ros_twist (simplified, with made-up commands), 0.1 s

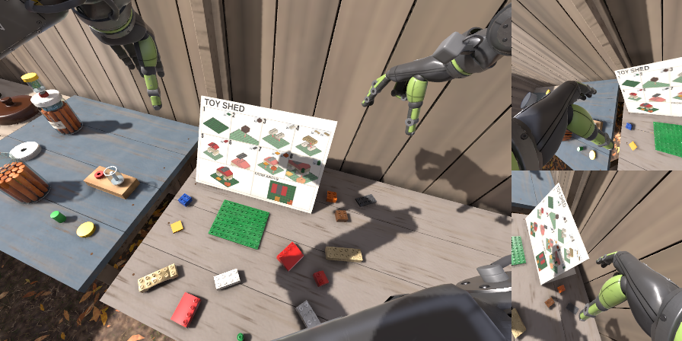R 411 -405 361, -4 3 -100, 99 14 -4, 96, tips 15 -12 123, 24 105 124, 6 106 125, -10 40 66, -21 39 59. L 528 55 431, 0 0 -100, -100 0 0, 96, tips 15 12 123, 21 -106 124, 4 -106 125, -13 -107 122, -28 -104 102. Base. Camera 97 -23 653, 62 -17 -77, -26 -96 0

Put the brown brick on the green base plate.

right_twist: {linear: {x: -0.047, y: 0.064, z: -0.062}, angular: {x: 0.05, y: 0.00, z: 0.67}}
right_gripper: {position: 0.096}
right_thumb: {thumb_x: 0.000, thumb_y: 0.000, thumb_z: 0.000}
right_index: {index_x: 0.000, index_y: 0.000, index_z: 0.000}
right_middle: {middle_x: 0.000, middle_y: 0.000, middle_z: 0.000}
right_ring: {ring_x: 0.000, ring_y: 0.000, ring_z: 0.000}
right_little: {little_x: 0.000, little_y: 0.000, little_z: 0.000}
left_twist: {linear: {x: 0.000, y: 0.000, z: 0.000}, angular: {x: 0.00, y: 0.00, z: 0.00}}
left_gripper: {position: 0.096}
left_thumb: {thumb_x: 0.000, thumb_y: 0.000, thumb_z: 0.000}
left_index: {index_x: 0.000, index_y: 0.000, index_z: 0.000}
left_middle: {middle_x: 0.000, middle_y: 0.000, middle_z: 0.000}
left_ring: {ring_x: 0.000, ring_y: 0.000, ring_z: 0.000}
left_little: {little_x: 0.000, little_y: 0.000, little_z: 0.000}
cmd_vel: {linear: {x: 0.000, y: 0.000}, angular: {z: 0.00}}
